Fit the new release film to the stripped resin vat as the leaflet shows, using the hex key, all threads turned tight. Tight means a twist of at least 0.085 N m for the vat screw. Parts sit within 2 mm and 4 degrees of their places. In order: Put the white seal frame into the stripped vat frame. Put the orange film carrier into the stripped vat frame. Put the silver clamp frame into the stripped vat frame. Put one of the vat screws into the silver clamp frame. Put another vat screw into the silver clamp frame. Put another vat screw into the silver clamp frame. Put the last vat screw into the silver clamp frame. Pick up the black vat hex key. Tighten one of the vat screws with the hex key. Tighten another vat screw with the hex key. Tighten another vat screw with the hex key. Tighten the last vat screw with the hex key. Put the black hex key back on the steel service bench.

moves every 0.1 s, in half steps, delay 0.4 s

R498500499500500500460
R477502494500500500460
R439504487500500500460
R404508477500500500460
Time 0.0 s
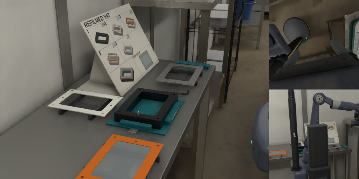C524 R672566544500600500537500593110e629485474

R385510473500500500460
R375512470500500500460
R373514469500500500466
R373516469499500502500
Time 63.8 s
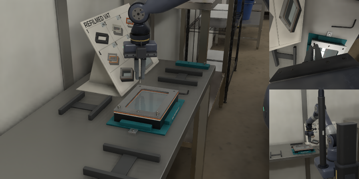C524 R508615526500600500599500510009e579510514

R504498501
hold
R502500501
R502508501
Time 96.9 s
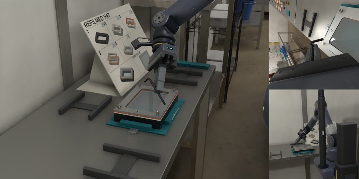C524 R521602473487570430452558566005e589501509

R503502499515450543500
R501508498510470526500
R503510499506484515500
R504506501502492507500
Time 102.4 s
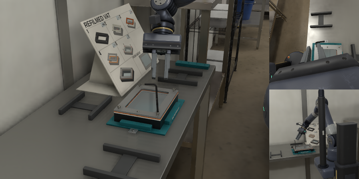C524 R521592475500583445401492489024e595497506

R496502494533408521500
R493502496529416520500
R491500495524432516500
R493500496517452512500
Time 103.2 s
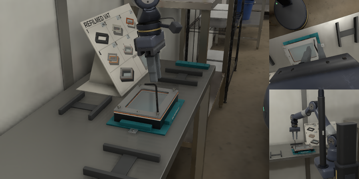C524 R518593472512599494472498404024e589502492

hold
R502498501
R504506501
R508522501499500502500
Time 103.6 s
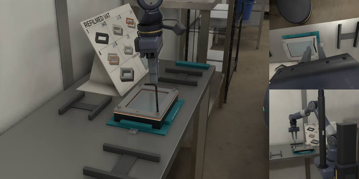C524 R518593472510599498479500402024e589502491

R508534501499500504500
R506534500
R506532502
R506532502
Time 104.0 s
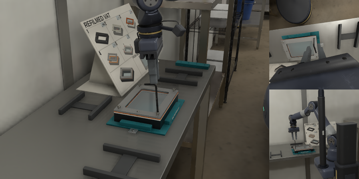C524 R518595472510599498479500402024e589502491

R504524501
hold
hold
hold
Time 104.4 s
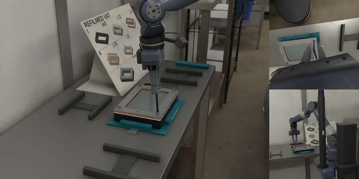C524 R519604472509600498479499402024e587504491

hold
R501498503499500502476
hold
hold
hold
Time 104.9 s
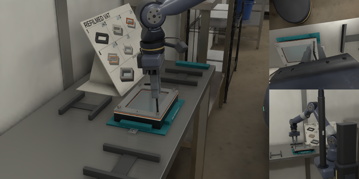C524 R519605472509600497479499402024e587504490

hold
hold
R504498501
R508500501503498509500
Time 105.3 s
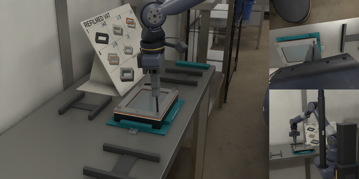C524 R519605472508600497479499402005e587504491

R513502500505504516500
R511502499505544512500
R506502500501584503500
R502502501499602497500
R502502501499608497500
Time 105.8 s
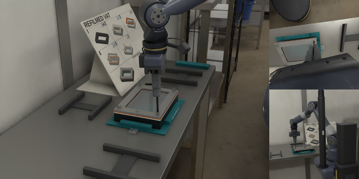C524 R520605472501600499478500402005e590501490

R502502501498610499500
R502502501498608499500
R502502501498606499500
R500502500498608499500
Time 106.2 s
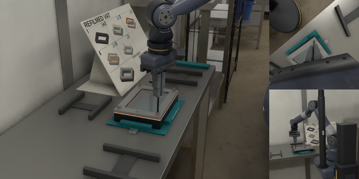C524 R521605471500600500420500440005e591501490

R500502500498608499500
R500502500498606499500
R500502500498608499500
R500502500497608501500
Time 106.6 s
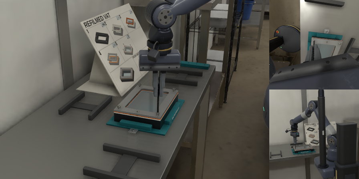C524 R521605472500600500401500517005e591501490

R499502502499608502500
R499502502499610502500
R499502502498608499500
R499502502497608501500
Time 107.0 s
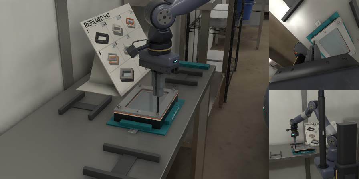C524 R521605471500600500452500588005e591501490

R499502502499606502500
R499502504500608500500
R499502504500608500500
R501502504500606500500
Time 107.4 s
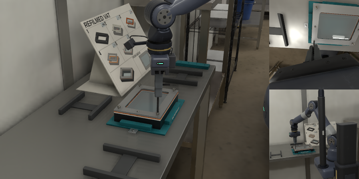C524 R521605471500600500531500595005e591501490

R501502504502606501500
R501502503502610501500
R501502503502610501500
R503502503500608500500
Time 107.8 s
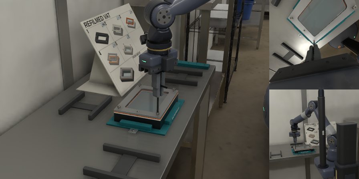C524 R521605471501600499585500553005e591501490

R503502505500608500500
R503502503500608500500
R503502503500608500500
R503502503501600498500
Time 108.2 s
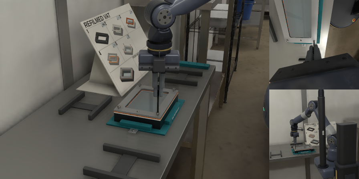C524 R521605471500600500597500475005e591501490

R503502503501562498500
R503502503501522498500
hold
hold
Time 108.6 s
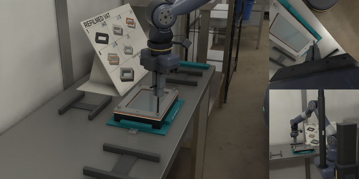C524 R521605472500600499550500413005e591501490

R503490503502490501500
R503480503502472501500
R503482503500438500500
R500494500500408500500
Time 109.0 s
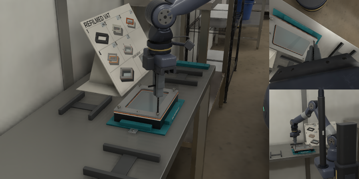C524 R521605472500600499542500409005e591501490

R499498502500394500500
R501498503500392500500
R501498503500390500500
R502498501502390501500
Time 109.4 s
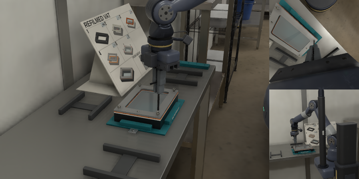C524 R521602472500600500582500443005e592500491

R502500501502392501500
R502498501500392500500
R501498503500390500500
R501498503500392500500
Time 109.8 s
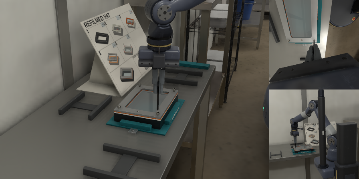C524 R520602472500600500598500522005e592500490

R502498501500390500500
R502498501500390500500
R502500501500390500500
R502500501500392500500
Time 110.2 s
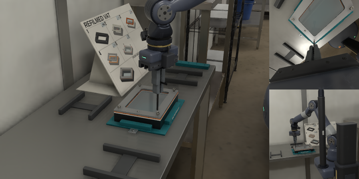C524 R520602472500600500559500581005e592500490

R502498501502392501500
R502498501501392503500
R502498501499390502500
R504498501500392500500
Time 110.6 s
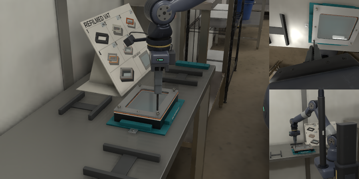C524 R520602472500600500479500598005e592500490

R504498501500390500500
R504498501500390500500
R504498501502390501500
R502498501502390501500
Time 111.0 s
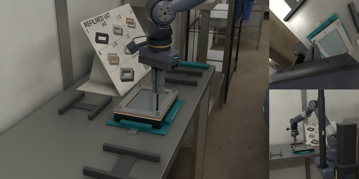C524 R520602471500600500414500552005e592500490

R502498501500390500500
R503498503500396500500
R503498503499418502500
R501498503499442502500
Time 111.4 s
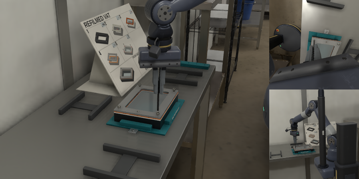C524 R521602471500600500404500471005e592500490

R501498503500464500500
R502498501500478500500
R504500501500488500500
hold
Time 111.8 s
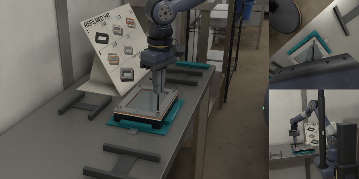C524 R521602471500600500439500421005e592500490

hold
hold
R501502503
R499508502
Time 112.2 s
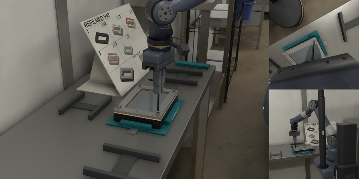C524 R521602471500600500448500414005e592500490

R501512503
R501510503500508500500
R501506503500546500500
R501502503500586500500
R501502503500604500500
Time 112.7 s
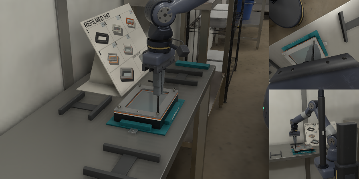C524 R521604471500600500448500414005e591501490

R501502503500608500500
R501502503500608500500
R501502503500608500500
R501502503500610500500
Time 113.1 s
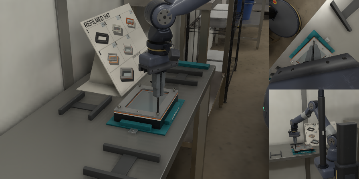C524 R521605472500600500412500453005e591501490

R504502501500610500500
R504502501500610500500
R504502501500608500500
R501502503500608500500
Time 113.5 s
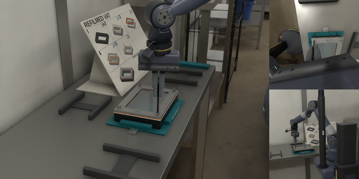C524 R521605472500600500409500542005e591501490

R501502503500608500500
R501502503500608500500
R502502501500608500500
R502502501500610500500
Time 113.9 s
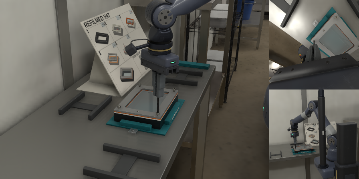C524 R521605471500600500458500591005e591501490

R501502503498610499500
R501502503498608499500
R502502501500610500500
R502502501500610500500
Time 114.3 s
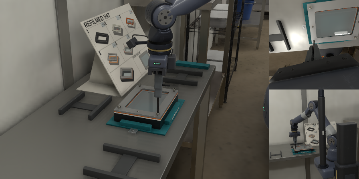C524 R521605471500600500547500588005e591501490

R502502501500608500500
R502502501500610500500
R502502501500610500500
R501502503499608502500
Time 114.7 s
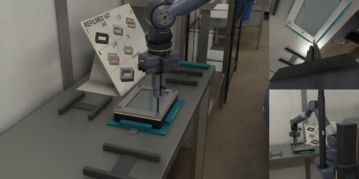C524 R521605471500600500596500526005e591501490

R501502503499610502500
R501502503498610499500
R501502503498602499500
R502502501500562500500
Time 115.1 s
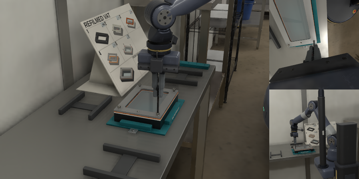C524 R521605471500600500585500448005e591501490

R502502501502522501500
hold
hold
R501490503500490500500
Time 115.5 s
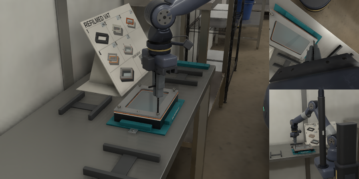C524 R521605471500600500543500410005e591501490

R501480503500472500500
R504482501499438502500
R504492501500408500500
R502498501500394500500
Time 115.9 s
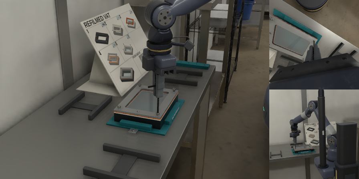C524 R521605471500600500544500410005e591501490

R502500501500392500500
R503500503500390500500
R503498503500392500500
R502498501500392500500
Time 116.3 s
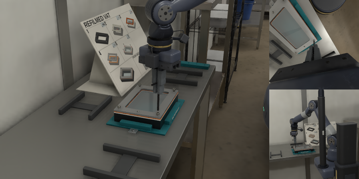C524 R521602471500600500588500452005e592500490

R502498501500392500500
R502498501500390500500
R503498503500390500500
R503498503500390500500
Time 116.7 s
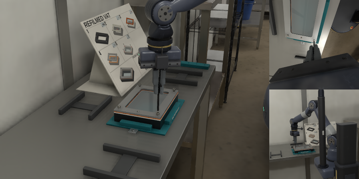C524 R521602471500600500595500532005e592500490

R501498503500392500500
R501498503500390500500
R501500503499392502500
R502500501499390502500
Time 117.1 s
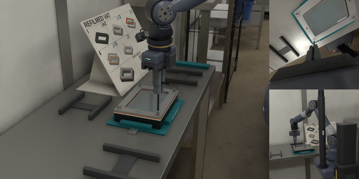C524 R521602472500600500541500591005e592500490

R502498501502390501500
R501498503502390501500
R501498503500390500500
R504498501500390500500
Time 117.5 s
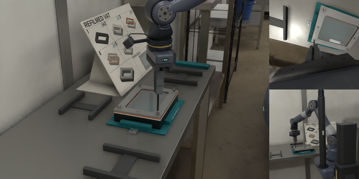C524 R521603472500600500451500587005e592500491

R502498501500392500500
R502498501499392502500
R501498503499390502500
R501498503502392501500
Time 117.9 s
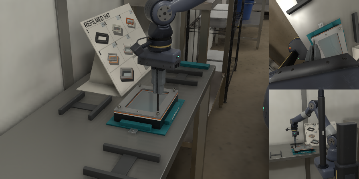C524 R521603472500600500405500532005e592500490

R501498503502396501500
R502498501500418500500
R502498501499442502500
R502498501499464502500
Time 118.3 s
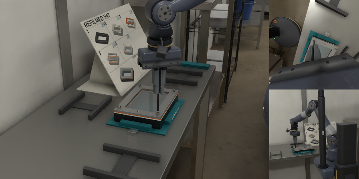C524 R520602472500600500412500452005e592500490

R504498501500476500500
hold
R501500503500496500500
hold
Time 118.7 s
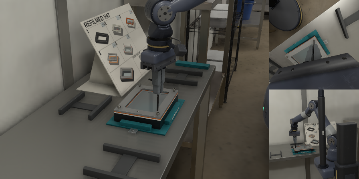C524 R520602471499600500444500417005e592500490

hold
R502502501
R502506501
R503512503
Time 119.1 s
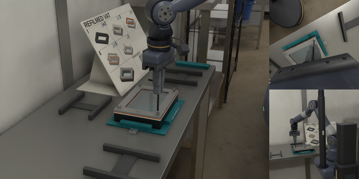C524 R520603472500600500449500414005e592500490

R503512503500508500500
R501506503500546500500
R501502503500586500500
R501502503500606500500
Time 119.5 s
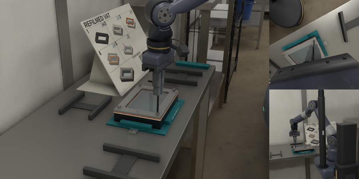C524 R521604472500600500449500414005e591501490

R501502503500608500500
R501502503500610500500
R501502503500610500500
R501502503500608500500
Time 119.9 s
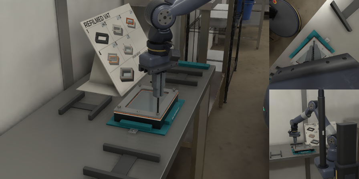C524 R521605472500600500408500462005e591501490

R501502503500610500500
R501502503500608500500
R501502503500608500500
R501502503500610500500
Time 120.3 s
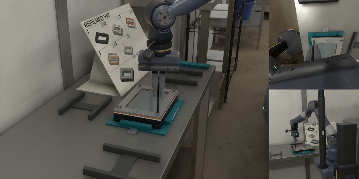C524 R521605472500600500405500532005e591501490

R501502503500608500500
R501502503500610500500
R501502503500610500500
R502502501500610500500
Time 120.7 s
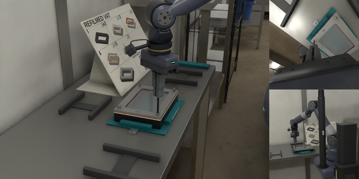C524 R521605472500600500468500595005e591501490

R502502501500608500500
R502502501500610500500
R501502503500608500500
R501502503500608500500
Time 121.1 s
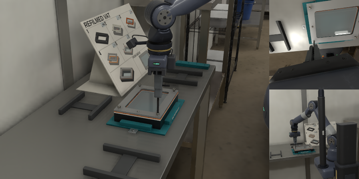C524 R521605471500600500548500588005e591501490

R501502503500610500500
R501502503499610502500
R501502503499608502500
R501502503500610500500
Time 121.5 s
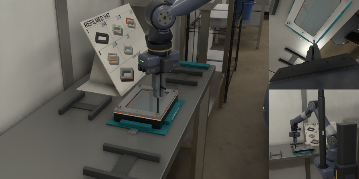C524 R521605471500600500593500536005e591501490

R501502503500608500500
R501502503500608500500
R501502503500602500500
R501502503500564500500
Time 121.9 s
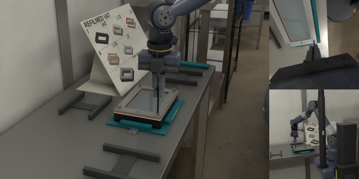C524 R521605471500600500590500456005e591501490

hold
R502500501500504500500
hold
R501500503500498500500
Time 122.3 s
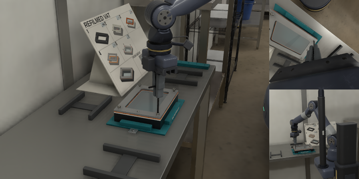C524 R521605471500600500543500410005e591501490

R501490503500488500500
R502480501500474500500
R502482501499440502500
R504492501499408502500
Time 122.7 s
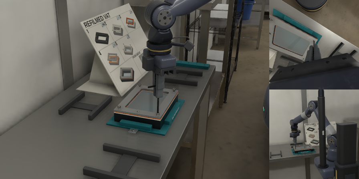C524 R521605471500600500541500409005e591501490

R503498503502394501500
R501498503502390501500
R502498501500392500500
R504498501500390500500
